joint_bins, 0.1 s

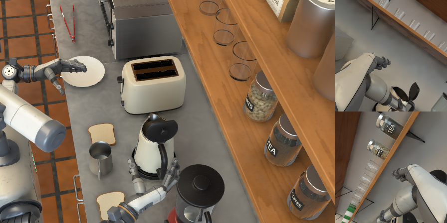R joints 13 33 1 144 49 -44 101, 408 -73 544, 26 95 17, 96 -27 3, 96, tips 15 -12 123, 21 106 124, 4 106 125, -13 107 122, -28 104 102. L joints -15 14 84 101 111 -87 4, 252 433 363, 68 -73 -13, -72 -62 -30, 96, tips 15 12 123, 21 -106 124, 4 -106 125, -13 -107 122, -28 -104 102. Torso joints 789. Camera 186 -705 1569, 23 60 -77, 96 -26 9

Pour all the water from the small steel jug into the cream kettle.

128 128 128 128 128 128 128 255 128 128 128 128 128 128 128 128 128 128 128 128 128 128 128 128 129 120 115 123 123 114 255 128 128 128 128 128 128 128 128 128 128 128 128 128 128 128 128
